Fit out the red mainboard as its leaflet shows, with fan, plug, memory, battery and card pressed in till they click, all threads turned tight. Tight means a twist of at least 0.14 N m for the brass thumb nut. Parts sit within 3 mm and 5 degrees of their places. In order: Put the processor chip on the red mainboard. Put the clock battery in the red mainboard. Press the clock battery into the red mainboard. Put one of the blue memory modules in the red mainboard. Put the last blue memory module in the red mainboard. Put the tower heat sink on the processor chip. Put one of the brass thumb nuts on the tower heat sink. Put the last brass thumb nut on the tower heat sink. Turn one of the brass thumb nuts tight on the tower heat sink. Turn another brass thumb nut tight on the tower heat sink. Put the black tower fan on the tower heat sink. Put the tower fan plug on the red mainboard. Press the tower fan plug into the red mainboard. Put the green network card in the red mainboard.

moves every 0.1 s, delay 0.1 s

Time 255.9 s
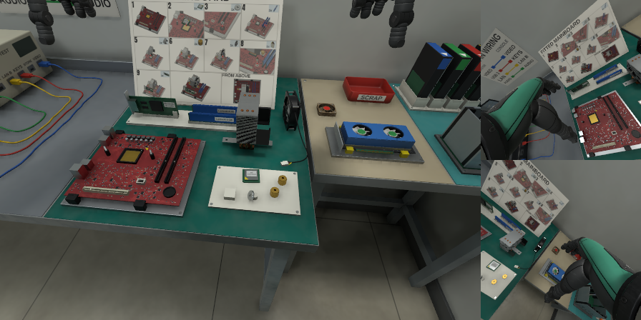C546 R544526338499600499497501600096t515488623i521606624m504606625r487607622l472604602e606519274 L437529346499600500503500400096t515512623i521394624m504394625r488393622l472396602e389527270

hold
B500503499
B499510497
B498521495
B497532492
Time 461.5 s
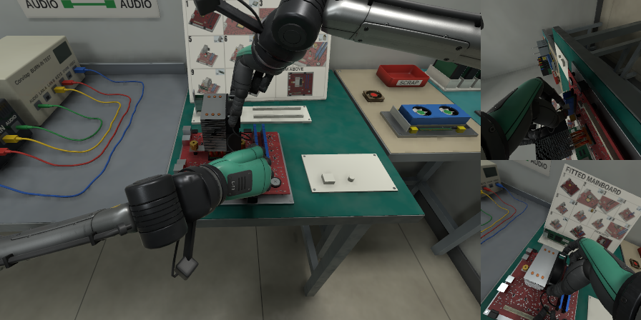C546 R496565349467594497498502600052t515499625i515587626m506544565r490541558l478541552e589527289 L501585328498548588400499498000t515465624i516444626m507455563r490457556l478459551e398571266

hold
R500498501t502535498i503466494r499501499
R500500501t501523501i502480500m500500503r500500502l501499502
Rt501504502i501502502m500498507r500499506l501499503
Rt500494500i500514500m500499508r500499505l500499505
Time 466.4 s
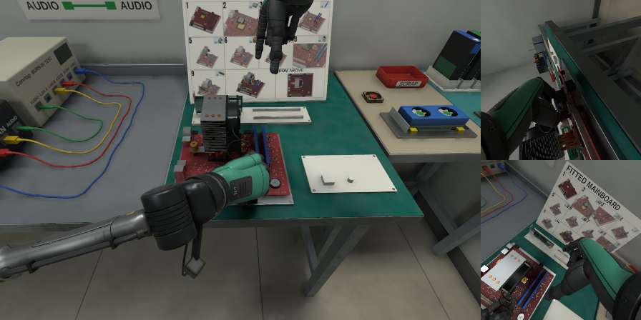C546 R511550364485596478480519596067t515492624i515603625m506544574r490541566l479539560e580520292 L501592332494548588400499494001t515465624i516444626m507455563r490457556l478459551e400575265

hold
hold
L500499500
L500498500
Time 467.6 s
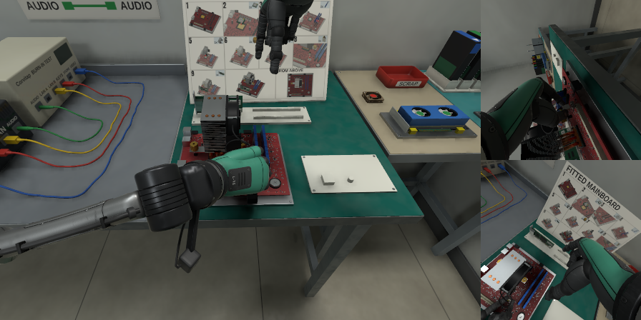C546 R511550364485596478480519596067t515492624i515603625m506544574r490541566l479539560e580520292 L500590331496559581400498496001t515465624i516444626m507455563r490457556l478459551e399572268

L500499498
hold
hold
hold
L500501501499502507500e504491511
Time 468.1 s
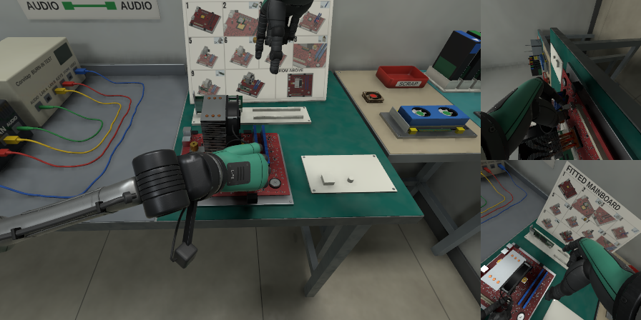C546 R511550364485596478480519596067t515492624i515603625m506544574r490541566l479539560e580520292 L500590330496564577400498497001t515465624i516444626m507455563r490457556l478459551e399569269

L501502501498503514500
L502502501498502513500
L502502500499501508500
L501502500
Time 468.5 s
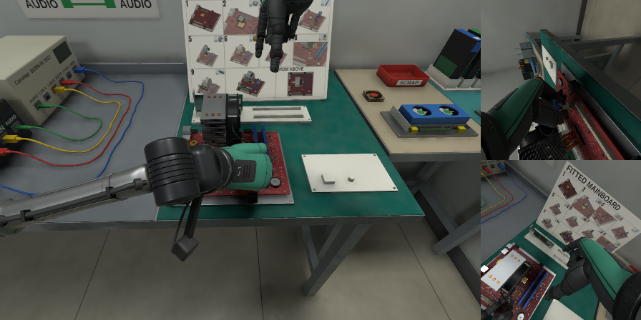C546 R511549364485596478480519596067t515492624i515603625m506544574r490541566l479539560e580520292 L501591330490564576401484500001t515465624i516444626m507455563r490457556l478459551e402565274

L501501501
L502501502
L503501503501500499500
L501501501507499495500
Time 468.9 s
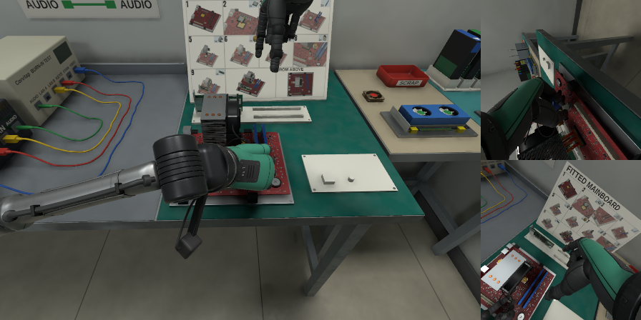C546 R511549364485596478480519596067t515492624i515603625m506544574r490541566l479539560e580520292 L501591331488564576402481500001t515465624i516444626m507455563r490457556l478459551e404565276

L498502498513498489500
L497502496515498486500
L497502496513499487500
L498502496511500490500
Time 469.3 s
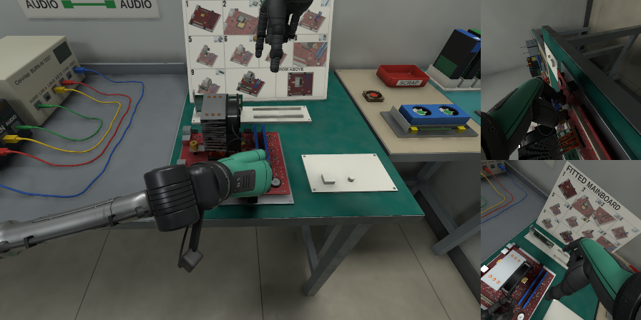C546 R511549364485596478480519596067t515492624i515603625m506544574r490541566l479539560e580520292 L501592331494553584400494496001t515465624i516444626m507455563r490457556l478459551e400571269

L498502497508500494500
L499501498502500501500
L500500500497500506500
L501500500496500505500
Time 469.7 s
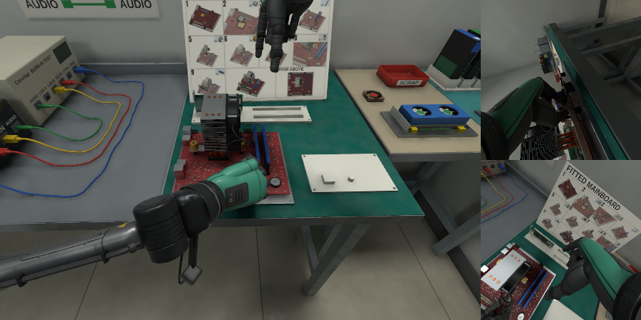C546 R511549364485596478480519596067t515492624i515603625m506544574r490541566l479539560e580520292 L500592330498545589400503496001t515465624i516444626m507455563r490457556l478459551e397575263

hold
hold
Lt500493498i501507498
L501499500t500498499i500502499
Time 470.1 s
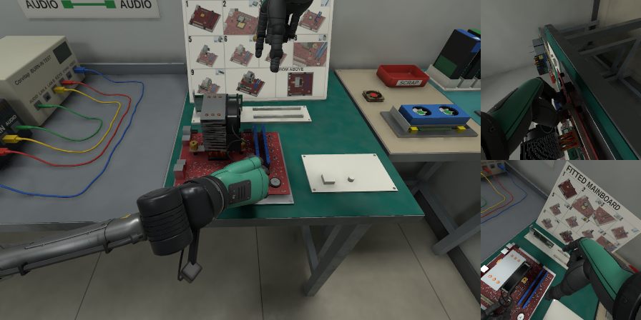C546 R511549364485596478480519596067t515492624i515603625m506544574r490541566l479539560e580520292 L500592330496548588400498496001t515465624i516444626m507455563r490457556l478459551e398573265

Lt500501500i500499500
Lt501501500
Lt501501500i500498500
Lt501502500i500498500
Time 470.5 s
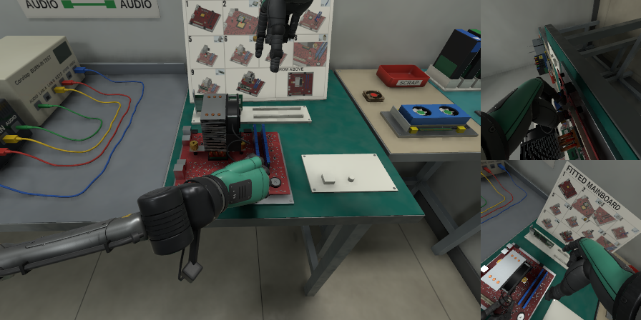C546 R511549364485596478480519596067t515492624i515603625m506544574r490541566l479539560e580520292 L501592330495548588400498496003t515467624i516443626m507455563r490457556l478459551e398573265

L500498500t500505500i499494500m500500502r500501501l500501501
L500496500497499500500r500501502l501502503
L500493503481491497500t499501500m500501507r500502506l501502505
L500490504467484494500t500499500m500501504r500501504
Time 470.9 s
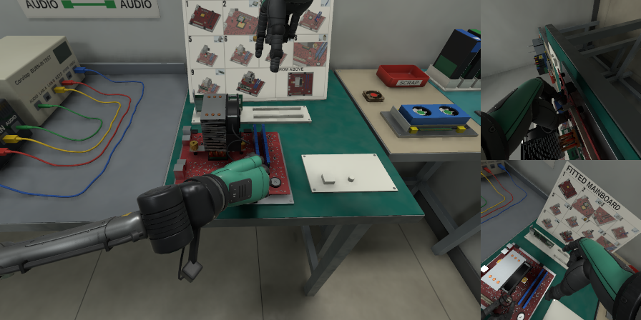C546 R511549364485596478480519596067t515492624i515603625m506544574r490541566l479539560e580520292 L501592330495549587400498495010t515471624i515438626m507455564r490458557l478460552e399573266

L501489502474488496500m500501507
L501491500m500500505r500502503l500500502
L499495499m500500505r500502503
L499498499r500501503l500500502
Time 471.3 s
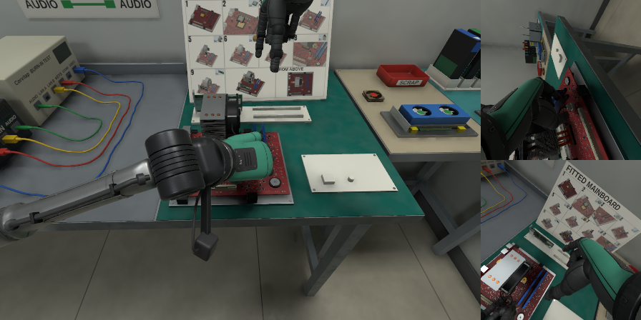C546 R511550364485596478480519596067t515492624i515603625m506544574r490541566l479539560e579520292 L500589330487575565402500480009t515470624i515436626m507457572r490460562l479461556e404570273

Ll500500502
Lr500499501
Lr500499501
Lr500499501
hold
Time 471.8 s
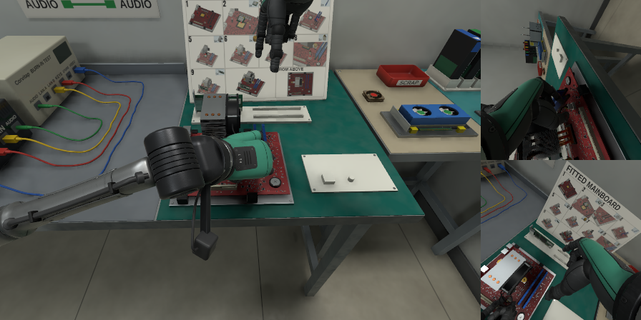C546 R511549364485596478480519596067t515492624i515603625m506544574r490541566l479539560e580520292 L500589330487575565402500480009t515470624i515436626m507457574r490460565l478461559e404570273

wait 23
L497500498501499500500
L493500497501498500500
L492500498
L492499499
